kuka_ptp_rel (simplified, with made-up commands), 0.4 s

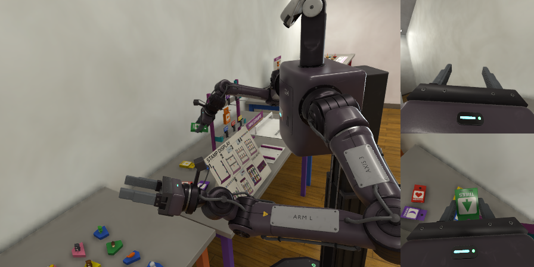R joints -14 59 24 119 -72 -53 83, 474 -477 272, 56 -37 -74, -6 -91 41, 52. L joints -8 69 -16 118 47 -14 35, 580 380 482, 92 9 38, 19 -95 -23, 74. Torso joints 784. Base. Camera 372 872 800, 6 -92 -39, -99 -2 -11

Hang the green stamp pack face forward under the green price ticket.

R: PTP_REL {A1 -17.77, A2 -7.98, A3 26.67, A4 7.37, A5 -0.29, A6 9.08, A7 -25.14}
R: GRIP(51.0)
L: PTP_REL {A1 0.21, A2 -0.27, A3 -0.22, A4 -0.20, A5 -0.09, A6 0.18, A7 -0.12}
SET_torso({t1 1.1})
